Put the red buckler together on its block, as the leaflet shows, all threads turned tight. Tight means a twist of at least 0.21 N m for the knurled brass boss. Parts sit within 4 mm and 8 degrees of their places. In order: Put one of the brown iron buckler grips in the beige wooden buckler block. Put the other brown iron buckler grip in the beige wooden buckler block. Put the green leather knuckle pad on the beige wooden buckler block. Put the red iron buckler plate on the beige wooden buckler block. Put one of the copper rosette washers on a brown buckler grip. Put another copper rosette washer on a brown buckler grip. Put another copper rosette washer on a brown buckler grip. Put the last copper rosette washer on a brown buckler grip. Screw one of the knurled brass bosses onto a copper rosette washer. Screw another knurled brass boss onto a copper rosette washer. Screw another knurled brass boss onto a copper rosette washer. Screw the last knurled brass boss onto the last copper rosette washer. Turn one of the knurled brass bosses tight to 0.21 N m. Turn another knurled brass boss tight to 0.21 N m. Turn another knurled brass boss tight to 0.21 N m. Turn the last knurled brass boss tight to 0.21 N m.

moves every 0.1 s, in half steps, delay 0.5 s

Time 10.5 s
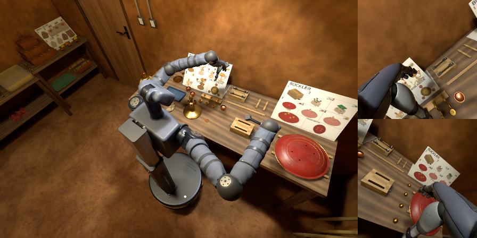C553 R594713380500600500564500577096t515488623i521606624m504606625r487607622l472604602e530670299 L550702498500600500436500423096t515512623i521394624m504394625r487393622l472396602e462683501

hold
B502500495
B506500483
B512500466
R503502497 L505502498 B518499451
R503502497 B523499440
B525499434
B525498432
R498498499 L498498499 B524498433
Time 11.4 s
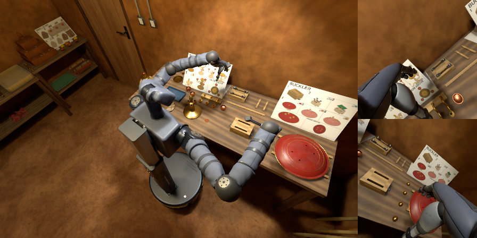C553 R595713377500600500566500575096t515488623i521606624m504606625r487607622l472604602e529670298 L554702495500600500433500425096t515512623i521394624m504394625r487393622l472396602e465683501

B522499442
B518499454
B513499467
R498498504 B506500483
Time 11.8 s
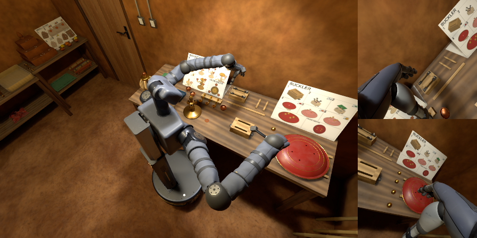C553 R597713356500600500579500562096t515488623i521606624m504606625r487607622l472604602e519670291 L579703480500600500421500439096t515512623i521394624m504394625r487393622l472396602e490683502

R498498504 L494498504 B501500499
R497498503 B500500511
B500500521
L503502503 B500500531
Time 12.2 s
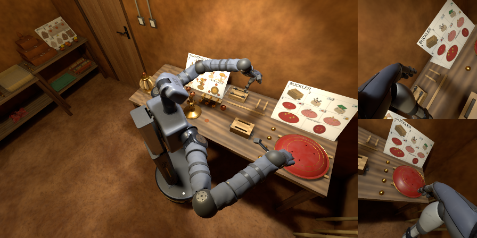C553 R596713337500600500588500548096t515488623i521606624m504606625r487607622l472604602e506670286 L599703462500600500412500453096t515512623i521394624m504394625r487393622l472396602e516683498

R503502503 L502502505 B500500539
B500500547
R498498504 B500500555
B500500562
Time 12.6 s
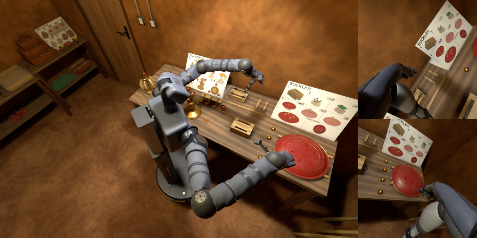C553 R596713338500600500588500548096t515488623i521606624m504606625r487607622l472604602e506670286 L598702463500600500412500452096t515512623i521394624m504394625r487393622l472396602e519683498

L499500502 B500500567
L499500502 B500500572
B500500576
L497498501 B500500579
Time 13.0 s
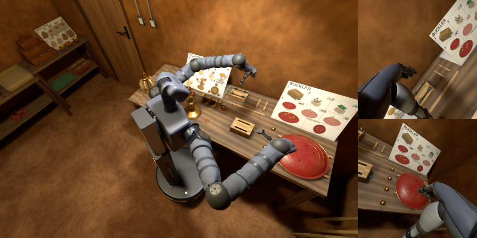C553 R604713356500600500581500558096t515488623i521606624m504606625r487607622l472604602e519670292 L590702481500600500419500442096t515512623i521394624m504394625r487393622l472396602e508684505

R499498502 B500500581
B500500582
B500500582
R498500499 L498500499 B500500580
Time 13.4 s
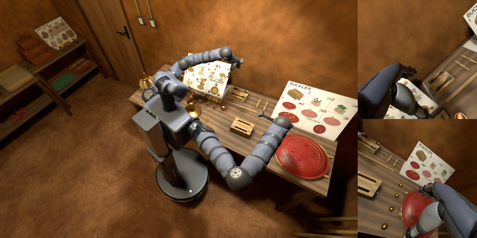C553 R610713387500600500567500574096t515488623i521606624m504606625r487607622l472604602e540670306 L571702506500600500432500426096t515512623i521394624m504394625r487393622l472396602e486684512

B500500577
B500500574
B500500569
B500500563
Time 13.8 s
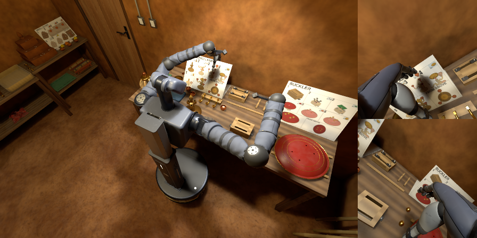C553 R610713425500600500547500588096t515488623i521606624m504606625r487607622l472604602e561670329 L543702531500600500452500412096t515512623i521394624m504394625r487393622l472396602e459684516

L503500499 B500500555
R501500498 B500500548
B500500540
B500500532
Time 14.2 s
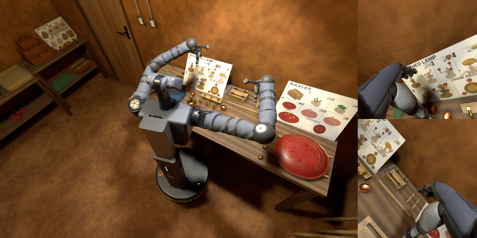C553 R601713459500600500526500597096t515488623i521606624m504606625r487607622l472604602e575670355 L511702546500600500474500404096t515512623i521394624m504394625r487393622l472396602e433684513

R501498498 B500500522
R502498496 L501498498 B500500512
L503498497
hold
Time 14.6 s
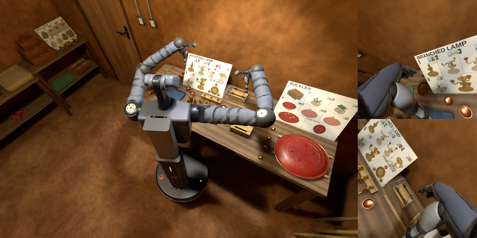C553 R590713481500600500510500599096t515488623i521606624m504606625r487607622l472604602e582670375 L488702553500600500489500401096t515512623i521394624m504394625r487393622l472396602e414684507

R501502498
hold
hold
hold
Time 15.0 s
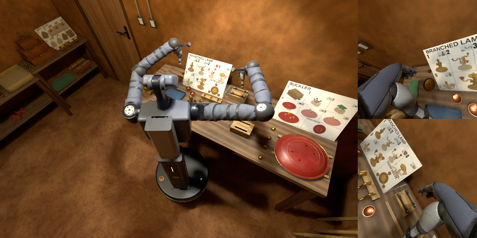C553 R585713488500600500504500600096t515488623i521606624m504606625r487607622l472604602e583670384 L479702554500600500495500400096t515512623i521394624m504394625r487393622l472396602e407684503

L500500500
hold
hold
hold
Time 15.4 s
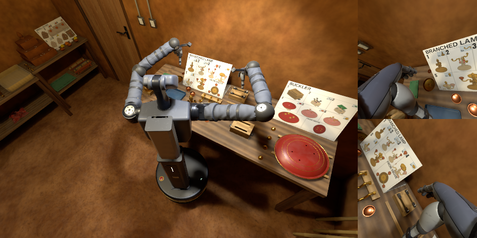C553 R585713487500600500504500600096t515488623i521606624m504606625r487607622l472604602e583670384 L480702554500600500495500400096t515512623i521394624m504394625r487393622l472396602e407683503

hold
Ri501500500m501500500r500484501l500495502
Ri502500500r500456492l502471507
Ri502500500m502500500r502438465l506442491
Rr503452448l507442463
Rr502478457l505467455
Rr501497480l501493467
Rr500500495l500500489
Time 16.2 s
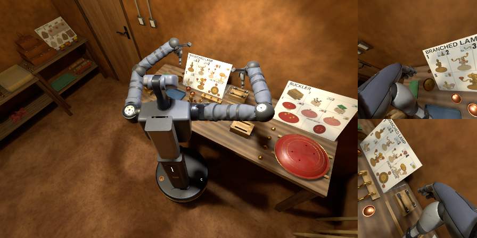C553 R586713487500600500505500600096t515488623i522605624m504606625r487597623l472601604e583670384 L480702554500600500495500400096t515512623i521394624m504394625r487393622l472396602e407684503

Rt500502501i501496501m500498500r500501496l500500495
R504510511500494500500t500511501i501486501m500489500
R508524526502484501500t500511501i500486501m500488500
R513538539502476501500t500514501i500489500m500488500
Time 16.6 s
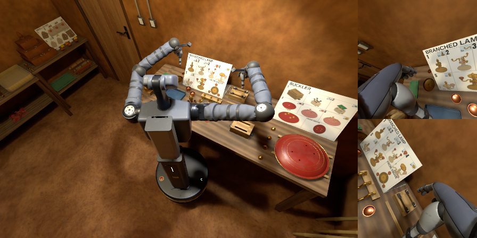C553 R586713487500600500505500600096t515488623i523606624m506606625r490539571l479538568e583670384 L480702554500600500495500400096t515512623i521394624m504394625r487393622l472396602e407684503

R515546549502472501500t500512500i500489500m500488500
R517554554504468502500t500512500i500489500m500488500
R517558559504466502500t500512500i500489500m500488500
R518558561504464500500t500510500i500495500m500494500
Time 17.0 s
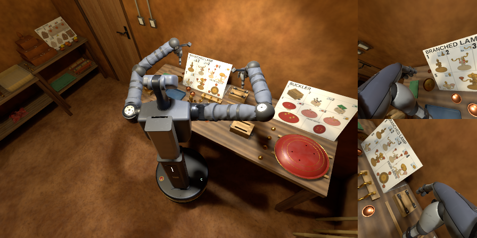C553 R586714489500600500501500600088t515494624i524596626m506600625r490540566l478539560e584670385 L479702554500600500495500400096t515512623i521394624m504394625r487393622l472396602e407684503

R520558562504464500500t500503500i500496500m500495500
R520558562504464502500t500502500m500496500
R518558561504464502500t500504499i500496499m500496499
R520558562504464500500t500501500i500499500m500498500
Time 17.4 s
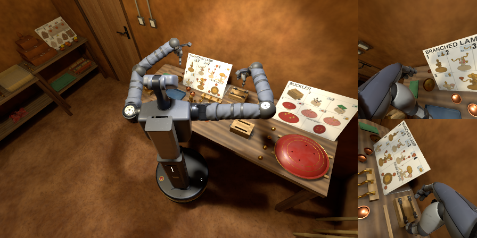C553 R589725500498600502479498598058t515509624i524582626m506584625r490540566l478539560e592680395 L480702554500600500495500400096t515512623i521394624m504394625r487393622l472396602e407684503

R521556560504464500500t500501500
R514560559504464500500
R508562559504464500500
R494562550503466499500
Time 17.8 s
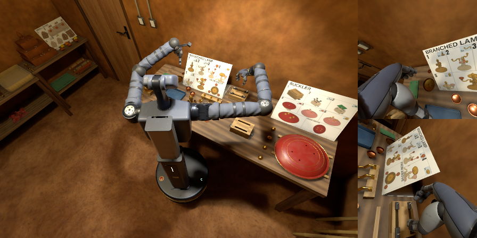C553 R594738513496600504454495588046t515516625i524576626m506577625r490540566l478539560e598696411 L480702554500600500495500400096t515512623i521394624m504394625r487393622l472396602e407684503

R480558539501472498500
R474548528501478498500
R477538520500484500500
R486522511500492500500
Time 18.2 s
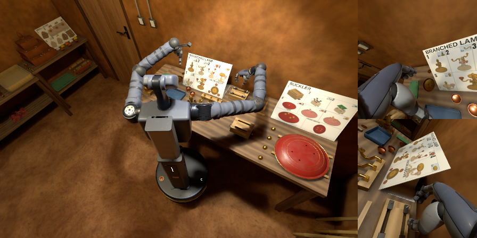C553 R597750526494600506432492572044t515517624i524576626m506576625r490540566l478539560e596713432 L480702554500600500495500400096t515512623i521394624m504394625r487393622l472396602e407684503

hold
hold
hold
R500500500
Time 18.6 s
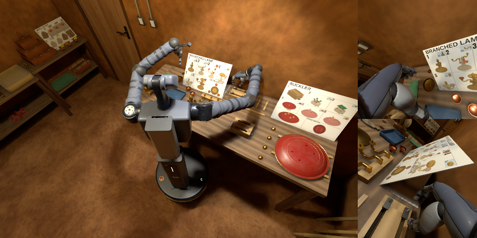C553 R593762534493600505418491557044t515517624i524576626m506576625r490540566l478539560e590722448 L480702554500600500495500400096t515512623i521394624m504394625r487393622l472396602e407684503

R500504500
R500508500
R500510500
R500510500
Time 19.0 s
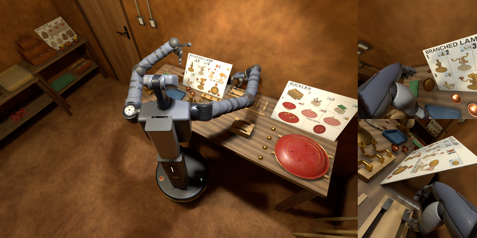C553 R592764535493600505417491555044t515517624i524576626m506576625r490540566l478539560e589723450 L480702554500600500495500400096t515512623i521394624m504394625r487393622l472396602e407684503

R500510500
R500512500
R500512500
R500512500
